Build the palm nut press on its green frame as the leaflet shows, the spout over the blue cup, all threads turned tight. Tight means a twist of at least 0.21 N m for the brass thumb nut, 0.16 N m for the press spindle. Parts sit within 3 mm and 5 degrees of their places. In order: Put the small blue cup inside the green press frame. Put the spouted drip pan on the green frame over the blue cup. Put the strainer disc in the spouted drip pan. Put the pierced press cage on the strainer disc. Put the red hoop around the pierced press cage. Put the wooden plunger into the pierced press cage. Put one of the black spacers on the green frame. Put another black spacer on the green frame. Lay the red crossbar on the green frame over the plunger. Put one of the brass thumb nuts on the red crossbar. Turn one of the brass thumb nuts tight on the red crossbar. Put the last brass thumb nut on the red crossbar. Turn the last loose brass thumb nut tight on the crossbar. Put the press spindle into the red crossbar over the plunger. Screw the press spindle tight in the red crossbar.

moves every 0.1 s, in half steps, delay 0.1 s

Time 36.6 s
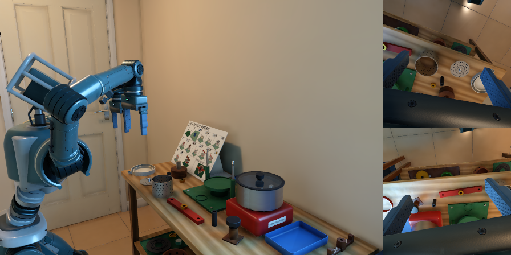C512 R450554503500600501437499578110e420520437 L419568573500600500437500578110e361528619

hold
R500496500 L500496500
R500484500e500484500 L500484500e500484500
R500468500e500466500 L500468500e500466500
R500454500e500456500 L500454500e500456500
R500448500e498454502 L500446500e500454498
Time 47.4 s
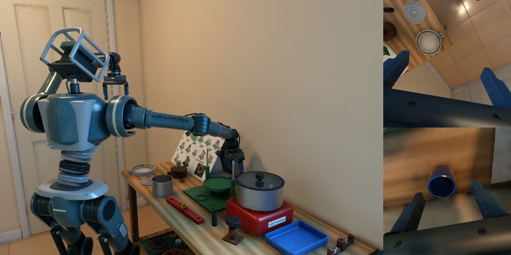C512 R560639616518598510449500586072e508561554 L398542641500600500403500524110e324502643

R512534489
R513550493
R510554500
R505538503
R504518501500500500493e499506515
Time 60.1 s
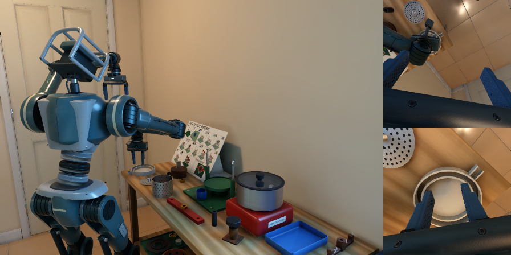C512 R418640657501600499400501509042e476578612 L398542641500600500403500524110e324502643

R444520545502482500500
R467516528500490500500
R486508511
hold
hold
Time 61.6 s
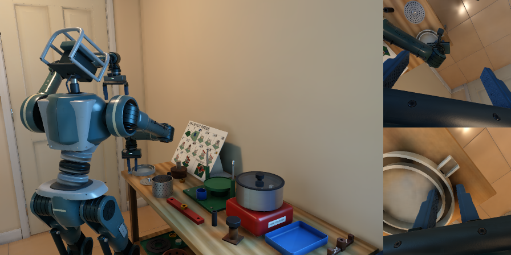C512 R411653665500600500400500498020e465584616 L398542641500600500403500524110e324502643

hold
hold
R502476498
R505450493
R515424482500492500500e534462499
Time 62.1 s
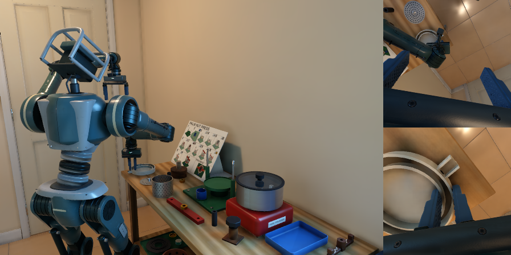C512 R411649664500600500400500498018e467583616 L398542641500600500403500524110e324502643

R528414467500484498500e549454491
R541414454500482498500e561456478
R552424448500480500500e565462467
R562434447500480500500e568464456
R569442450500480498500e567464450
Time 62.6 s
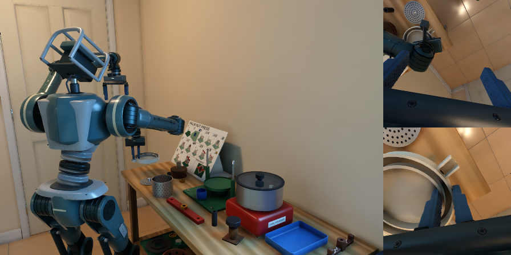C512 R422628653500600500402500482018e483572609 L398542641500600500403500524110e324502643

R565456461498482498500
R556470475500486498500
R532486489
R511494495500498500500
hold
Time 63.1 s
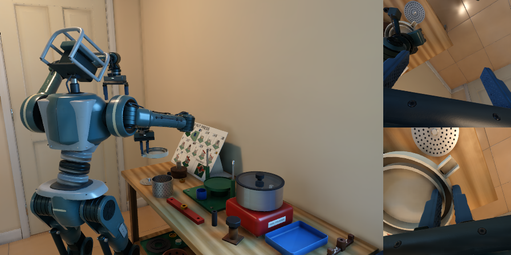C512 R433621646499600500404499473018e492567601 L398542641500600500403500524110e324502643

hold
R500500500500500498500
B499498493
B497495480
B494491464
R504498499 B492487451
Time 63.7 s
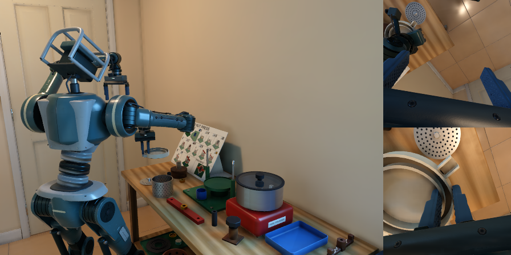C512 R437621643500600499403500476018e495567593 L402542640500600500404500527110e330502644

B490484441
B488482432
B487482427
B487482426
B488482427
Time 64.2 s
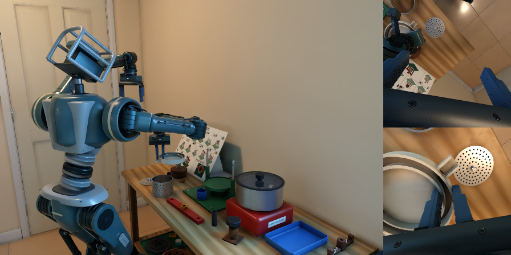C512 R463621617499600500400499500018e508567553 L428542622500600500413500549110e360502644

B489483432
B490484439
B492487451
B494491463
R498498502500500498500 B496494477
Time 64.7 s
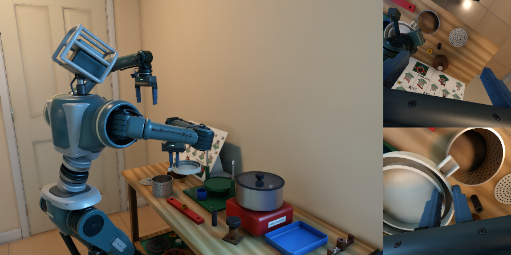C512 R480621588499600500403499522018e510567518 L447542600500600500426500568110e384502637

B498498491
hold
hold
hold
hold
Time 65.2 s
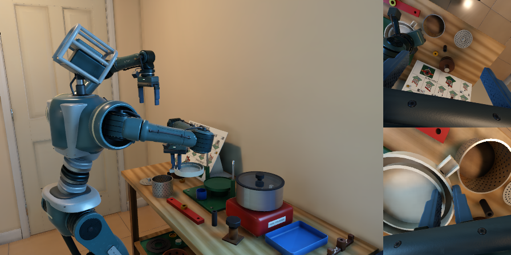C512 R481621585500600500403500525018e509567516 L448542598500600500428500569110e386502637

hold
hold
R502498500
R515494495500496498500
R532492489500494498500
R557500481500490500500
